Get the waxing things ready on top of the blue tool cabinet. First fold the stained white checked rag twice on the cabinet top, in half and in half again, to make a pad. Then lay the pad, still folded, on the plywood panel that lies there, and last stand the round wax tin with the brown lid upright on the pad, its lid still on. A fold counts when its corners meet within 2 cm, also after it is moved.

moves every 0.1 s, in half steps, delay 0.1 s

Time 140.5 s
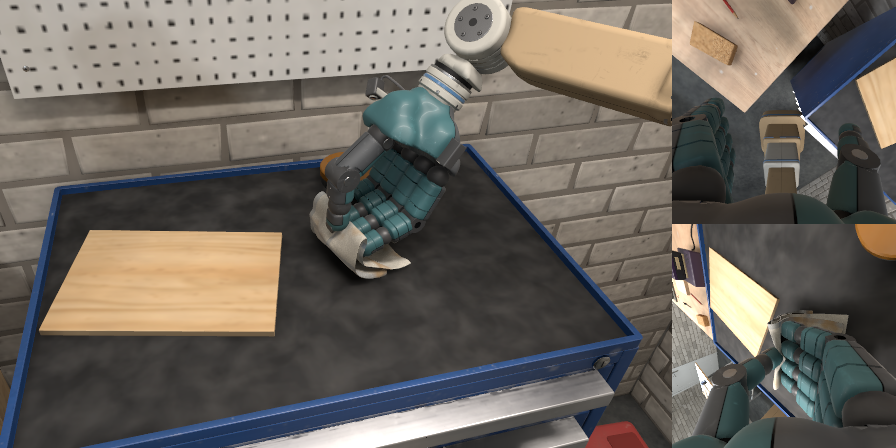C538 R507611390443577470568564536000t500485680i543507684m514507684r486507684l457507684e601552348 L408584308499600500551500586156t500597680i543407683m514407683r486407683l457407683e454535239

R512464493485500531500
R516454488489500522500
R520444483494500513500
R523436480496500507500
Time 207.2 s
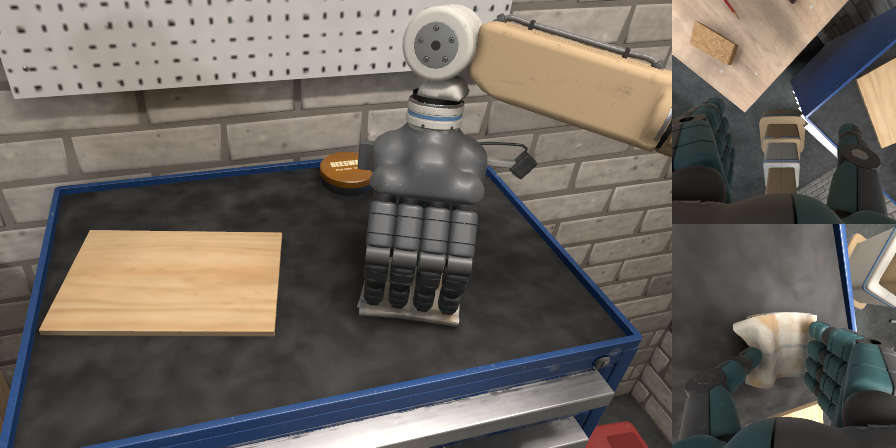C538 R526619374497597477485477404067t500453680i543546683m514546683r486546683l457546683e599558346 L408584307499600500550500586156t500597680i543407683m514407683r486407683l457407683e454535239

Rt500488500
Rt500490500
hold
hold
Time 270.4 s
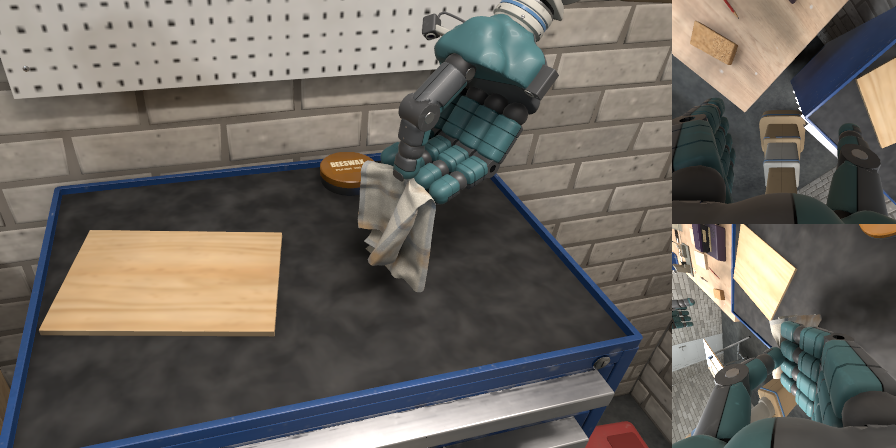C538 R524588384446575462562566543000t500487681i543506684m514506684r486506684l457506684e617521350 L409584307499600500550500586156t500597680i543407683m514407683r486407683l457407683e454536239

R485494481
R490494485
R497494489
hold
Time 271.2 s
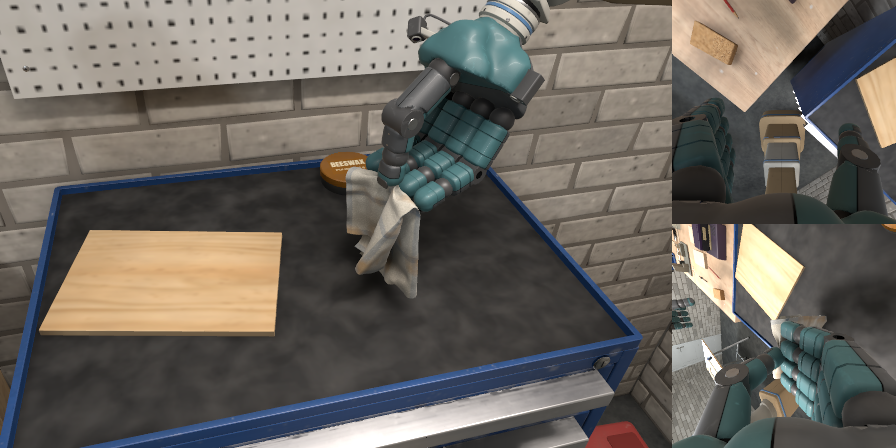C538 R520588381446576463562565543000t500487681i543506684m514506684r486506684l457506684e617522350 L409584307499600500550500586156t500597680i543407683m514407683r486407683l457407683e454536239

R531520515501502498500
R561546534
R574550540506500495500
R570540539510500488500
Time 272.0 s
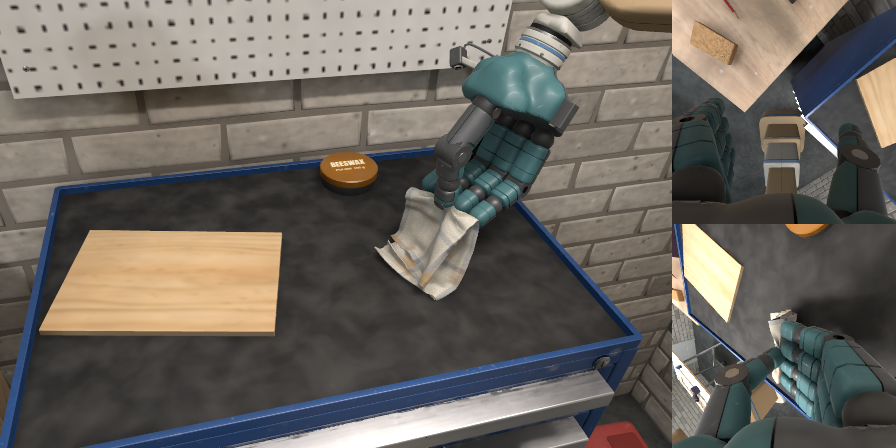C538 R542605396459587472571550549000t500487681i543506684m514506684r486506684l457506684e618528349 L409584307499600500550500586156t500597680i543407683m514407683r486407683l457407683e454536238

R539540522522502469500
R532536518522502469500
R522530511520500473500
R515522504517500476500
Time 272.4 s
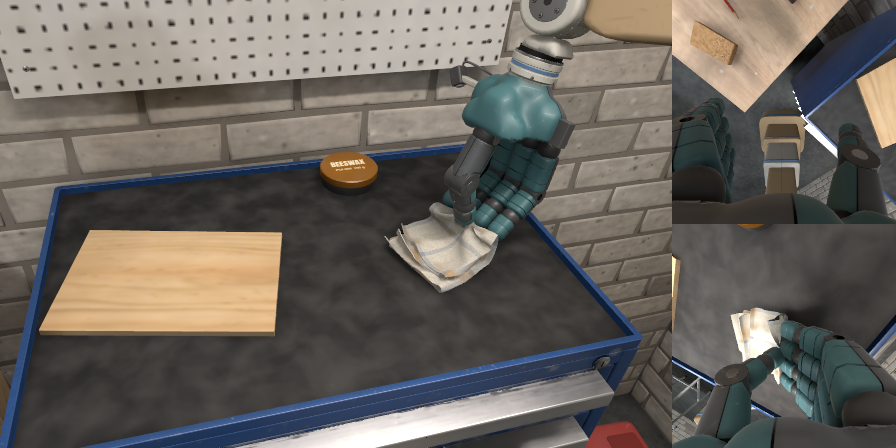C538 R550615401480597486580525554000t500487681i543506684m514506684r486506684l457506684e617532348 L409584307499600500550500586156t500597680i543407683m514407683r486407683l457407683e454536239

R508510500510500486500
hold
hold
hold
R502498494503500497500
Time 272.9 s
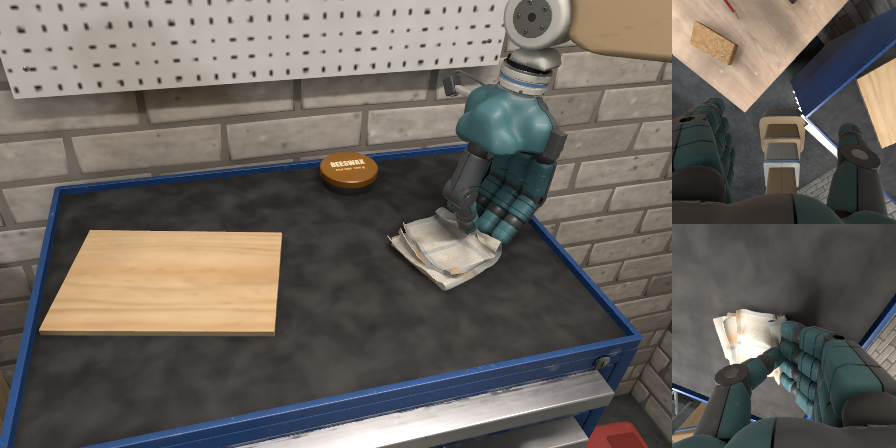C538 R551618402488599491582515556000t500487681i543506684m514506684r486506684l457506684e615536348 L409584307499600500550500586156t500597680i543407683m514407683r486407683l457407683e454536239

R496504493510500488500
R494510492513500485500
R494510492510500486500
R496508493507500492500
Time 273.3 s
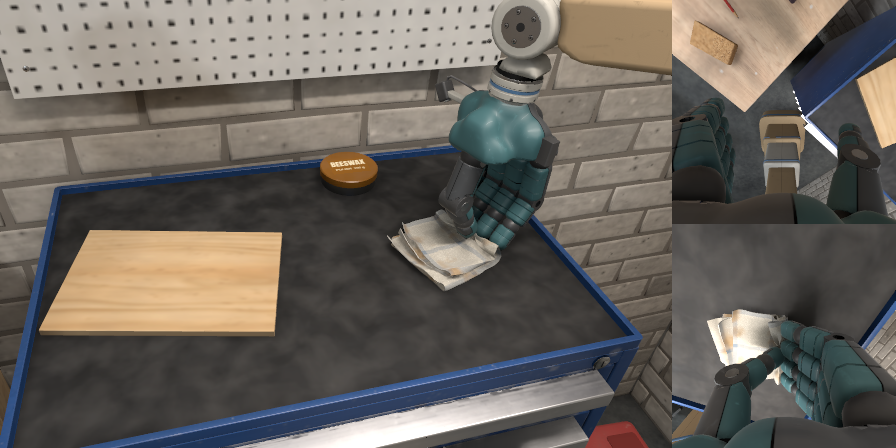C538 R550620402495600497582506557000t500487681i543506684m514506684r486506684l457506684e614539347 L409584307499600500550500586156t500597680i543407683m514407683r486407683l457407683e454536239

hold
R503500497
hold
hold
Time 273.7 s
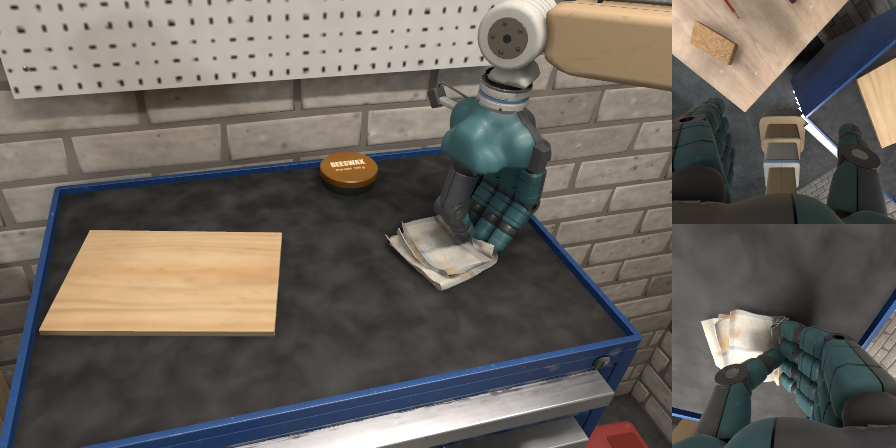C538 R550621401499600500582501557000t500487681i543506684m514506684r486506684l457506684e613542347 L409584307499600500550500586156t500597680i543407683m514407683r486407683l457407683e454536239

hold
R503500497499500502500t500509496i500496498m500496498r500496498l500496498
R502500494496500505500t500500498i500505499m500504499r500504499l500505499
R498500493494500507500t500490499i500514500m500514500r500514500l500514500
R496498493t500486500i500516500m500510499r500510499l500516500
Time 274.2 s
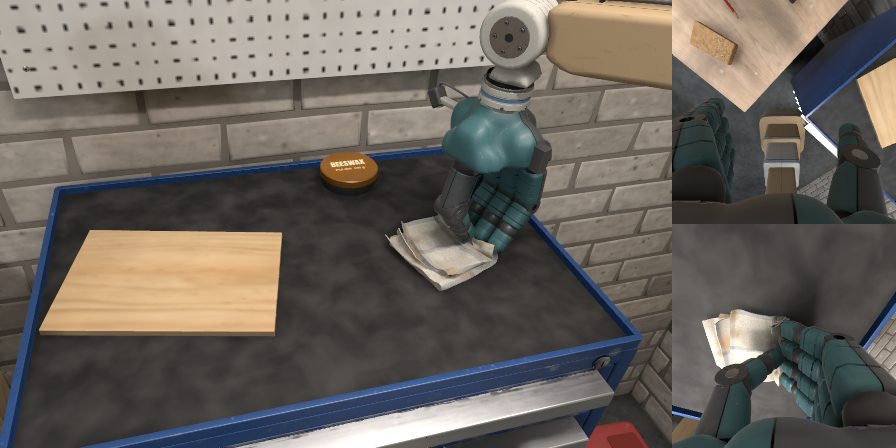C538 R549621401497600498582503557000t500488680i543507684m514507684r486507684l457507684e613542347 L409584307499600500551500586156t500597680i543407683m514407683r486407683l457407683e454536239

R495496490t500485501m500513500r500512500
R493496490t500487501m500507500
R495496490t500489501
R496496493502500499500m500501500
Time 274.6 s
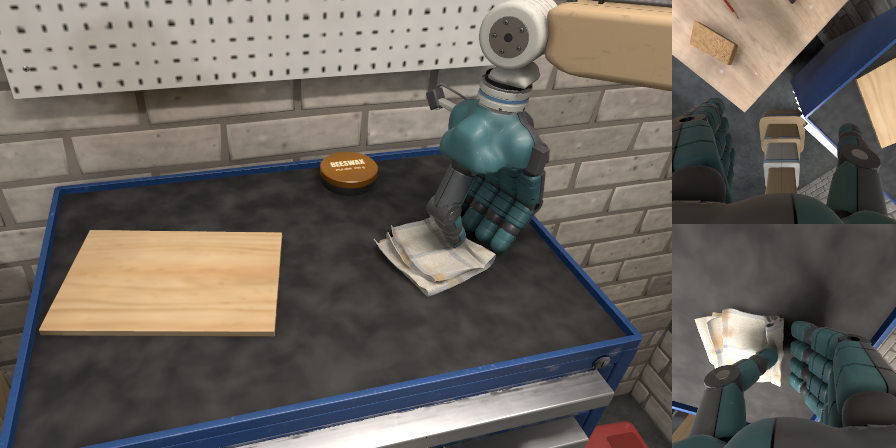C538 R548621400495600496582506557020t500476680i543522683m514522683r486522683l457522683e613543347 L409584307499600500551500586156t500597680i543407683m514407683r486407683l457407683e454536239

R496496493
R496496493
R497498495t500499500
R499498496
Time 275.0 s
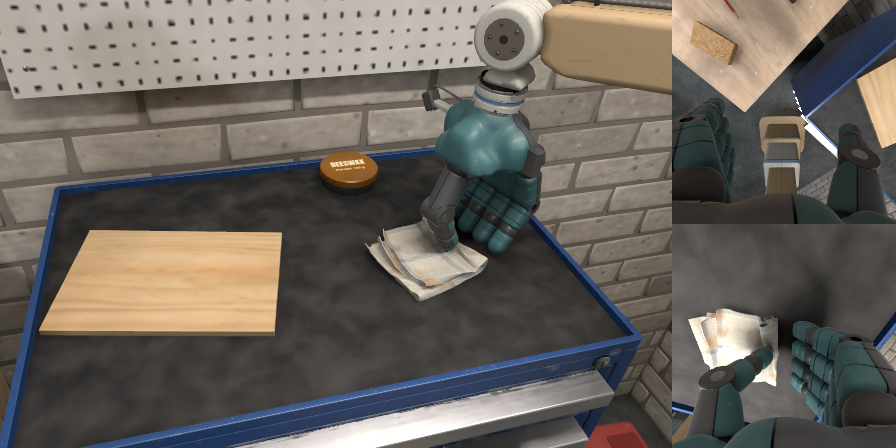C538 R547621399496600497582505557027t500469680i543523684m514523684r486523684l457523684e612543347 L409584307499600500550500586156t500597680i543407683m514407683r486407683l457407683e454536239

R500498494t500501500
R502500494t500502500
Rt500502500
Rt500503500
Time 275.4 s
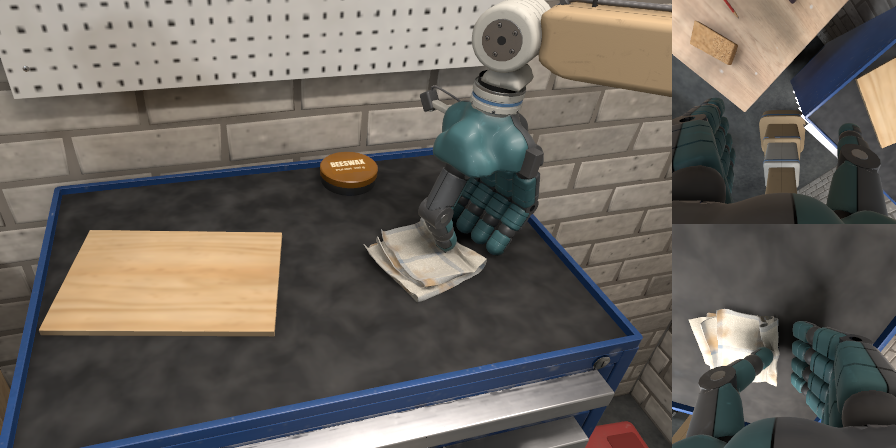C538 R546621399496600497582505557026t500471680i543523684m514523684r486523684l457523684e612544347 L409584307499600500550500586156t500597680i543407683m514407683r486407683l457407683e454536239

hold
R503500497t500503500
Rt500503501
R503492497
R503480497
R503468497t500502500
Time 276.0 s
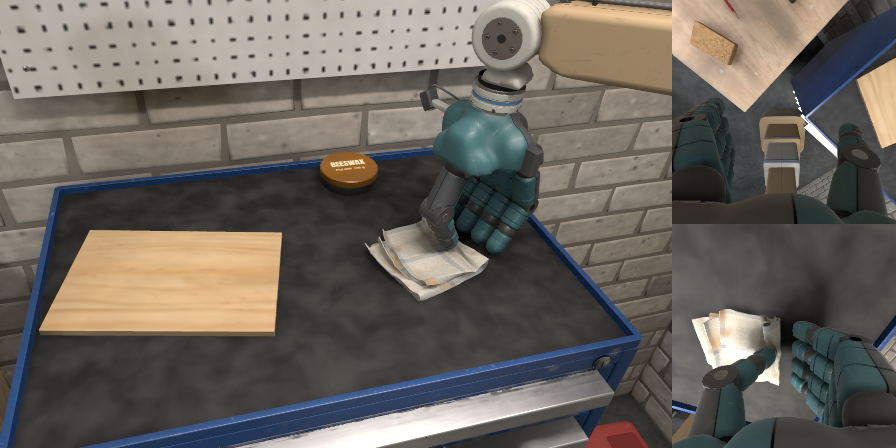C538 R546621399496600497582505557023t500474681i543523684m514523684r486523684l457523684e612544347 L409584307499600500550500586156t500597680i543407683m514407683r486407683l457407683e454536239

R503462497t500500499
R485470502
R452480513501500498500
R442492512t500499500
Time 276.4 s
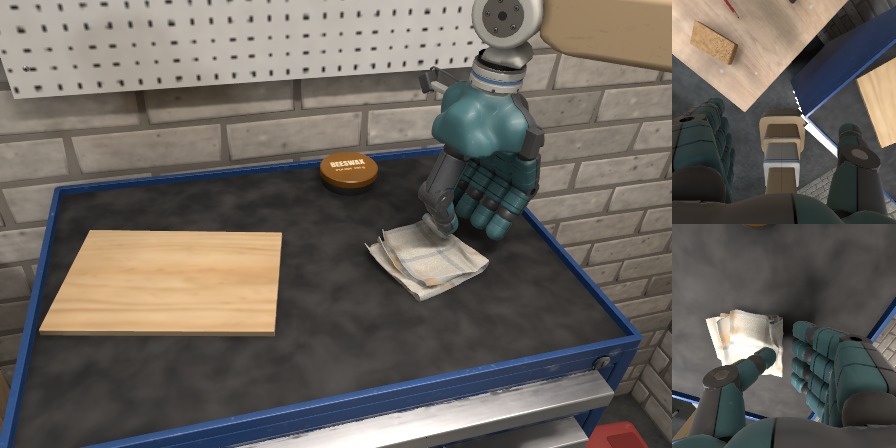C538 R543615400496600498582504557022t500475680i543523684m514523684r486523684l457523684e612539349 L409584307499600500550500586156t500597680i543407683m514407683r486407683l457407683e454536239

R459502498
R481508488
R493510488
R498510491
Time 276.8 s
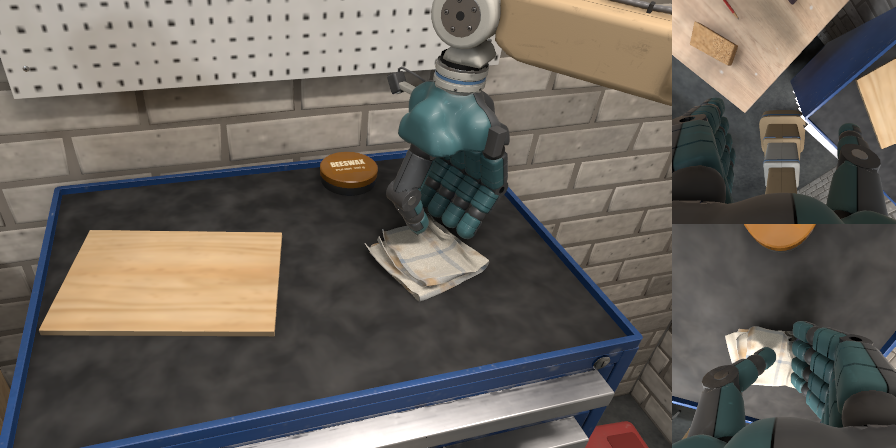C538 R535616400497600497582504557023t500474680i543523684m514523684r486523684l457523684e602548349 L408584308499600500550500586156t500597680i543407683m514407683r486407683l457407683e454536239

R498510493
R497506495
R499502498
hold
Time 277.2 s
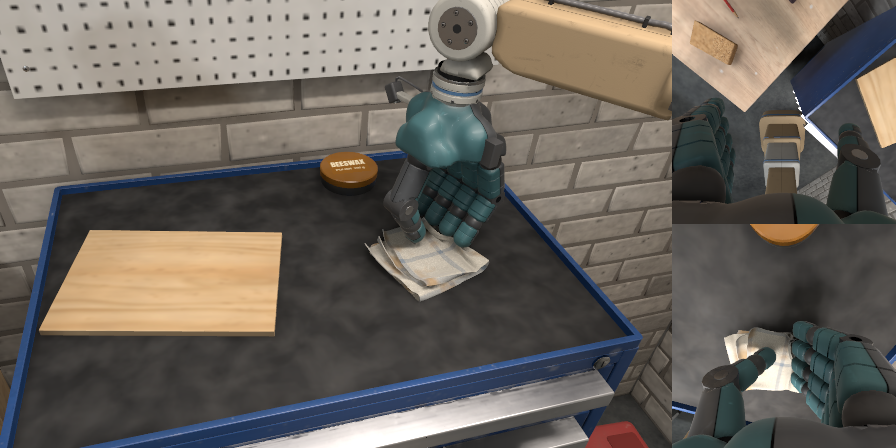C538 R534619400497600497582504557023t500474680i543523684m514523684r486523684l457523684e601551349 L409584307499600500550500586156t500597680i543407683m514407683r486407683l457407683e454536239

hold
hold
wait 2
R502496499
hold
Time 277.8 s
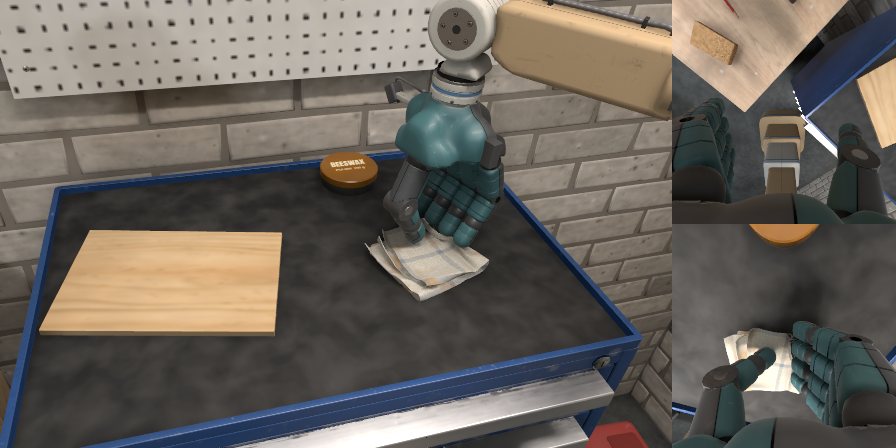C538 R534619400497600498582504557023t500474680i543523684m514523684r486523684l457523684e601551349 L409584307499600500550500586156t500597680i543407683m514407683r486407683l457407683e454536239

hold
hold
R499498496
R498504493502502501500
R498506491
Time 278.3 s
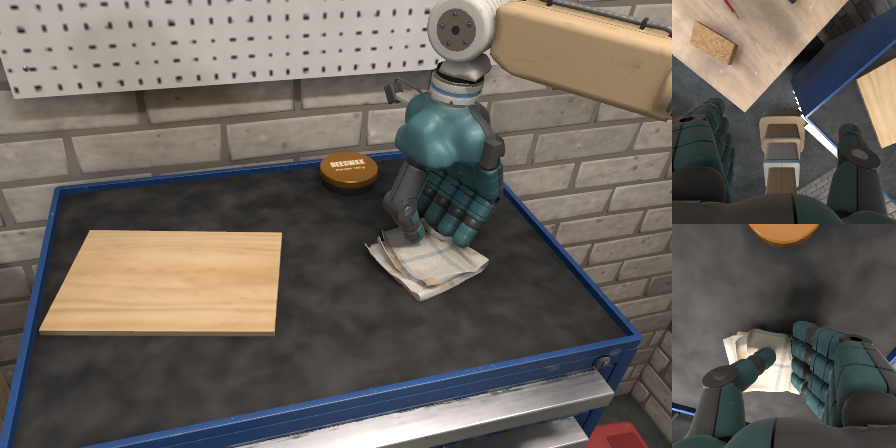C538 R534620400497600498582504557023t500474680i543523684m514523684r486523684l457523684e601551348 L409584307499600500550500586156t500597680i543407683m514407683r486407683l457407683e454536239

R500506494
R499502496
hold
R501500496
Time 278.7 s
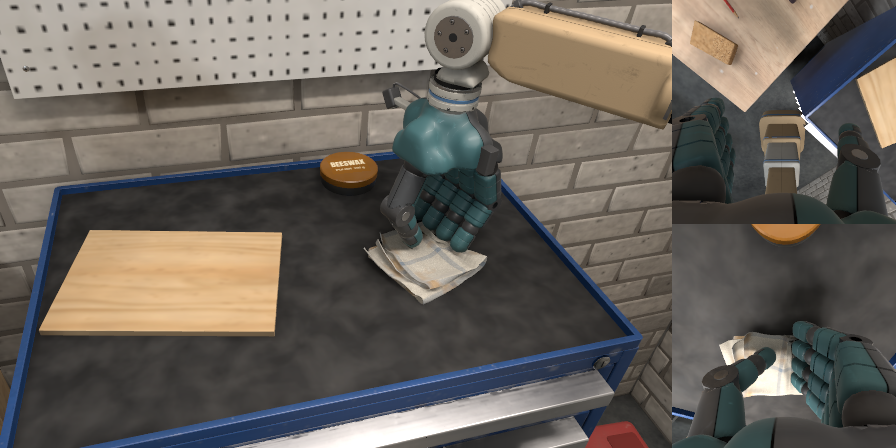C538 R534621399497600498583503556022t500474680i543523683m514523683r486523683l457523683e601553348 L409584307499600500550500586156t500597680i543407683m514407683r486407683l457407683e454536239

hold
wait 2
R501502496501500498500
R501504496502500494500
R501502496500498494500
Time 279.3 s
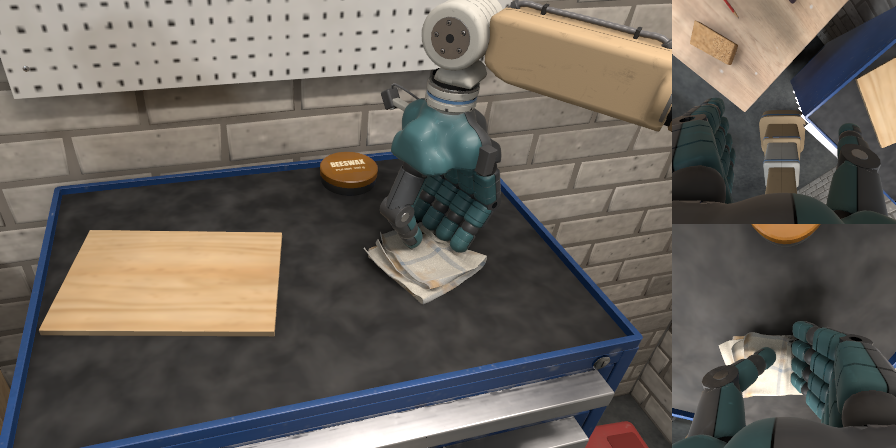C538 R534621399499600498583502556022t500474680i543523683m514523683r486523683l457523683e600554348 L409584307499600500550500586156t500597680i543407683m514407683r486407683l457407683e454536239

R503502497
hold
hold
hold
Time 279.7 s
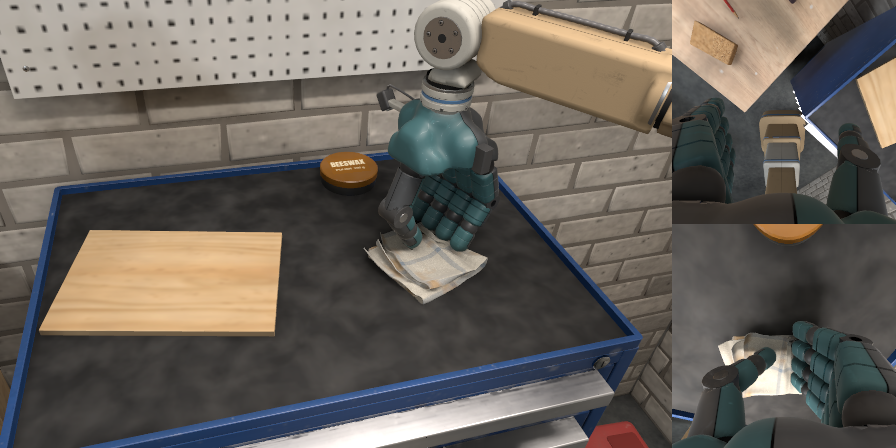C538 R533621400501600498582500557022t500474680i543523683m514523683r486523683l457523683e598555348 L409584307499600500551500586156t500597680i543407683m514407683r486407683l457407683e454536239

hold
Rt500499501m500501500
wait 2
Rt500494500i500504500m500505500r500504500l500505500
R502502494500502500500t500487500i500510500m500512500r500510500l500510500
R500502492499502502500t500483500i500511500m500516500r500511500l500511500
R498500491t500483501i500508500r500508500l500508500
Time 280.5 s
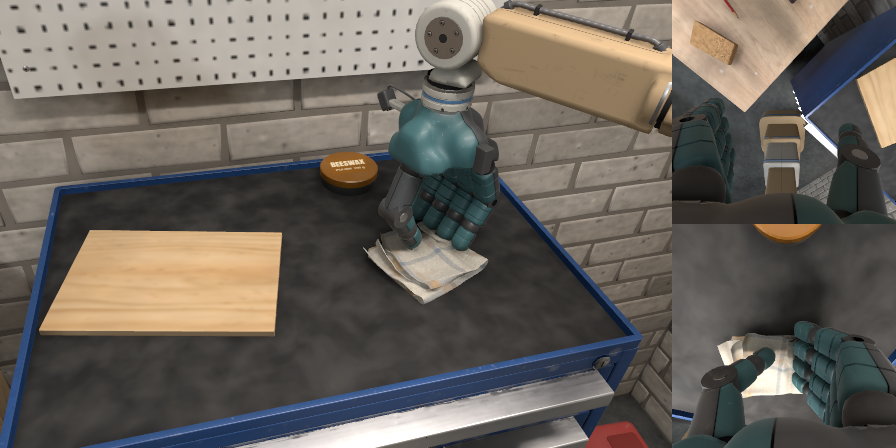C538 R534621400501600498582501557029t500472680i543527683m514527683r486527683l457527683e598555348 L409584307499600500550500586156t500597680i543407683m514407683r486407683l457407683e454536239

R496500493t500485501m500505500
R494500492m500501500
R496502491t500492500
R496502491t500504500i500498500m500498500r500498500l500498500
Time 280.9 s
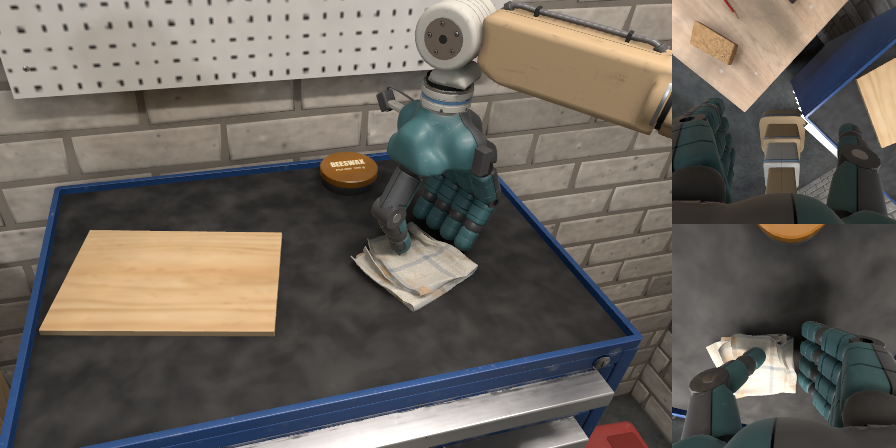C538 R533621399500600497582502557051t500458680i543535683m514535683r486535683l457535683e598555348 L409584307499600500550500586156t500597680i543407683m514407683r486407683l457407683e454536239

Rt500513498i500496499m500496499r500496499l500496499
R500500494t500521495i500493498m500493498r500493498l500493498
R501502496t500521495i500493498m500493498r500493498l500493498
Rt500513497i500495499m500495499r500495499l500495499
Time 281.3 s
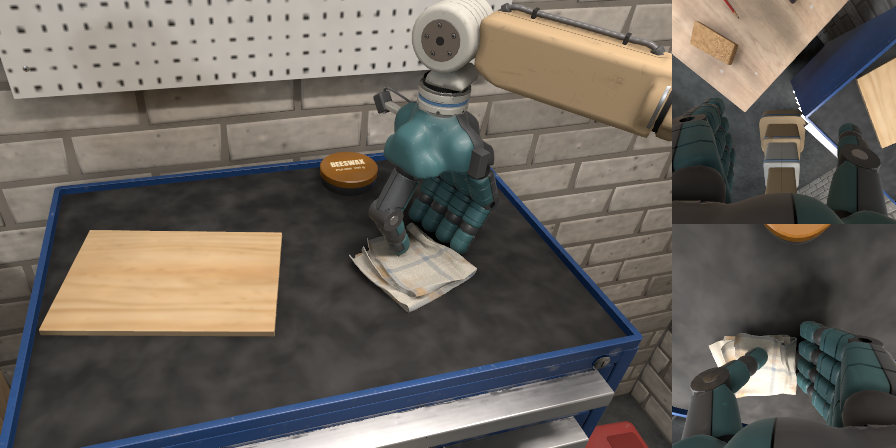C538 R532622398499600497582502557040t500465679i543531683m514531683r486531683l457531683e598555348 L408584307499600500550500586156t500597680i543407683m514407683r486407683l457407683e454536239

Rt500504500i500497500m500497500r500497500l500497500
Rt500498502i500498501m500498501r500498501l500498501
Rt500496503i500499501m500499501r500499501l500499501
Rt500495503i500500501m500500501r500500501l500500501
hold
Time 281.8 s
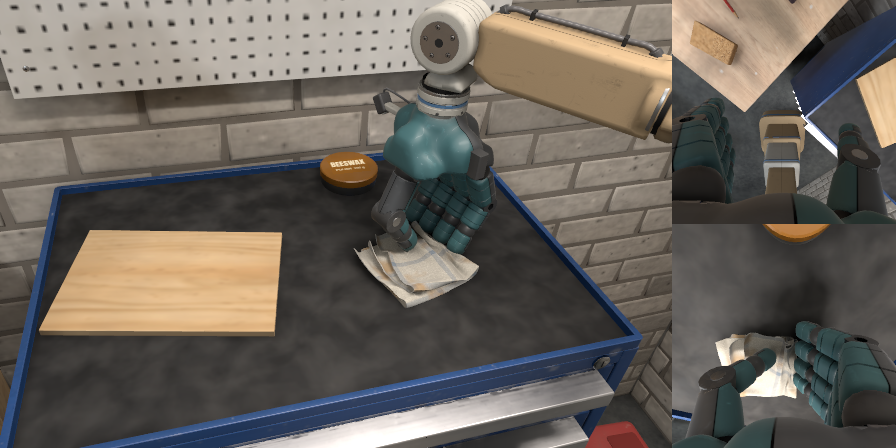C538 R532622398500600498583501556026t500474678i543527683m514527683r486527683l457527683e597556347 L409584307499600500551500586156t500597680i543407683m514407683r486407683l457407683e454536239

Rt500496502
Ri500499500m500499500r500499500l500499500
R503496497t500503500i500497500m500497500r500497500l500497500
R501488496t500513495i500492498m500492498r500492498l500492498
R501478496t500524490i500488497m500488497r500488497l500488497
R501470496t500525489i500487496m500487496r500487496l500487496
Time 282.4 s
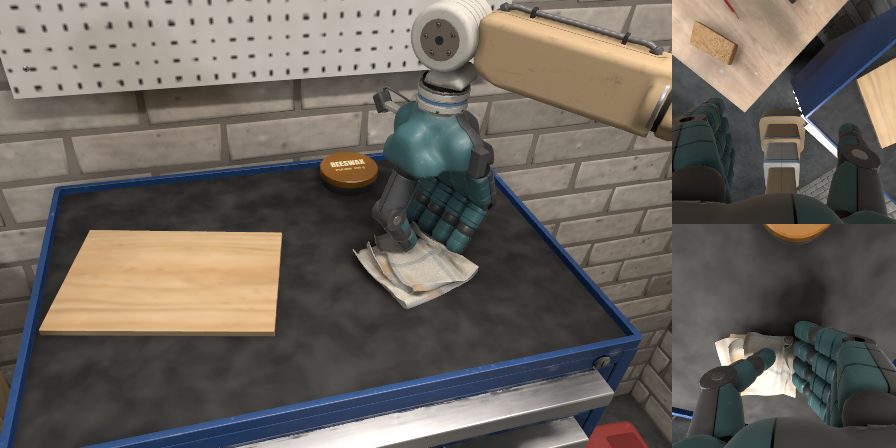C538 R532621398500600497582502557022t500476678i543524683m514524682r486524682l457524683e597555348 L409584307499600500550500586156t500597680i543407683m514407683r486407683l457407683e454536239

R498468491t500519491i500490497m500490497r500490497l500490497
R492472485501500504500t500486508i500506503m500506503r500506503l500506503
R492482485t500482510i500508504m500508504r500508504l500508504
R498492493499500502500t500494506i500502502m500502502r500502502l500502502
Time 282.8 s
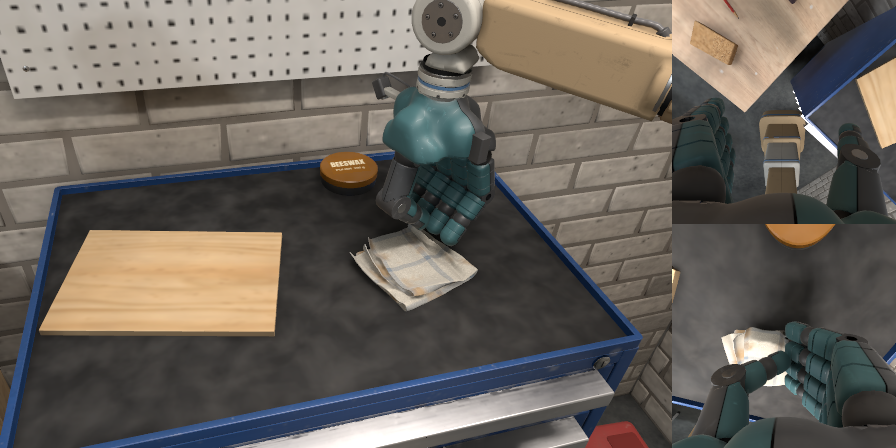C538 R530616397499600498582502557000t500494671i543514680m514514680r486514680l457514680e599552349 L409584307499600500550500586156t500597680i543407683m514407683r486407683l457407683e454536239

Rt500493505i500501502m500501502r500501502l500501502
Rt500500501i500499500m500499500r500499500l500499500
Rt500495502i500501501m500501501r500501501l500501501
R504494495t500497501i500499500m500499500r500499500l500499500
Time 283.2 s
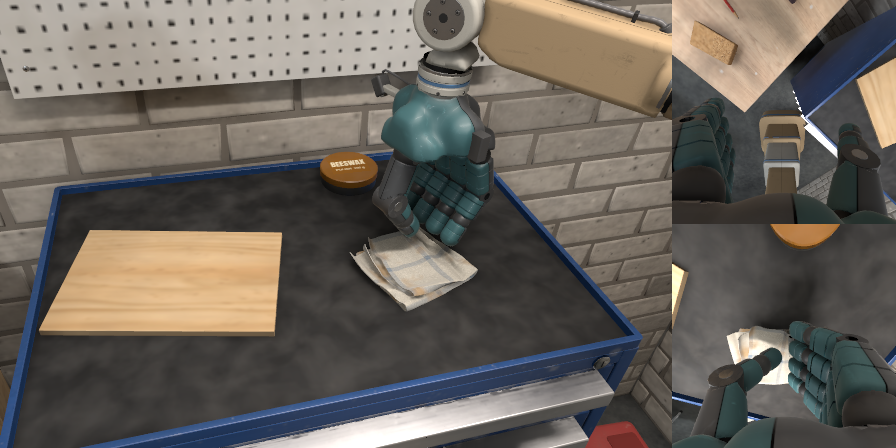C538 R530615396498600497582503557010t500483679i543518683m514518683r486518683l457518683e599552349 L409584307499600500550500586156t500597680i543407683m514407683r486407683l457407683e454536239

R504492495501500502500
Rt500498501
hold
hold
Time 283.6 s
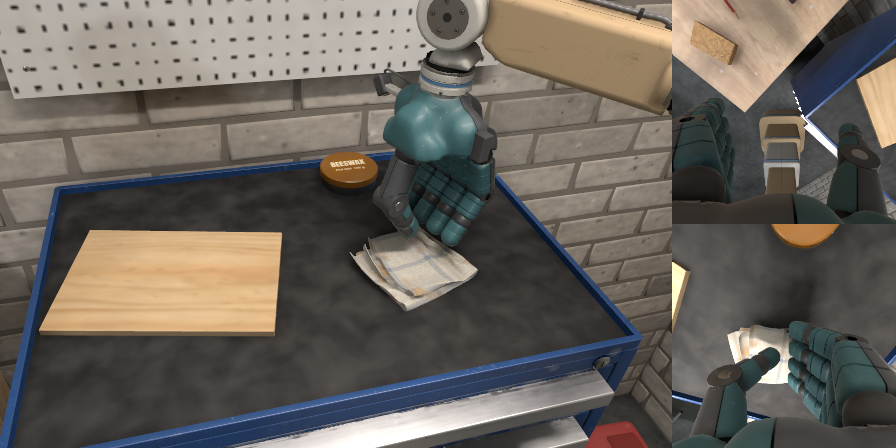C538 R530615396497600498582504557011t500480680i543518683m514518683r486518683l457518683e600551349 L409584307499600500550500586156t500597680i543407683m514407683r486407683l457407683e454536239

hold
hold
R499496496498500499500
R498498493496498499500
R498506493
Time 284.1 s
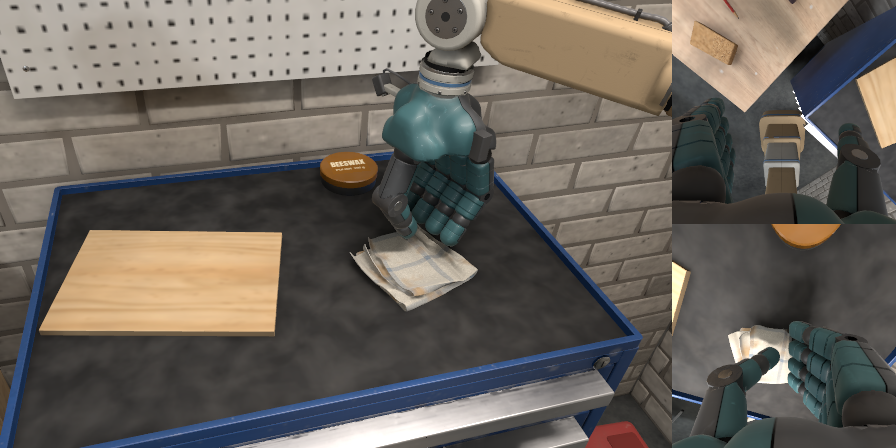C538 R529615396497600497582504557012t500480680i543517683m514517683r486517683l457517683e600551349 L409584307499600500550500586156t500597680i543407683m514407683r486407683l457407683e454536239

R499514496
R501508496 L504496493
hold
hold
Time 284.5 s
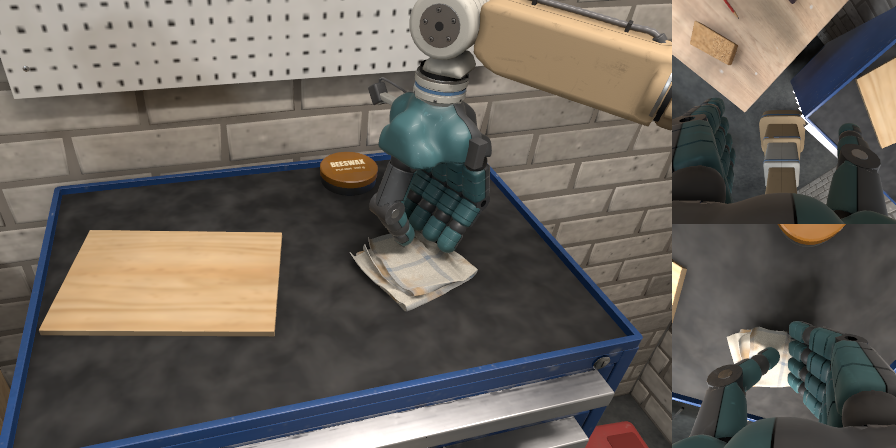C538 R529617395497600496582505557012t500480680i543517683m514517683r486517683l457517683e598554349 L409584307499600500550500586156t500597680i543407683m514407683r486407683l457407683e454536239

hold
R501498496
R499506496500502500500
R499516496
R499516496
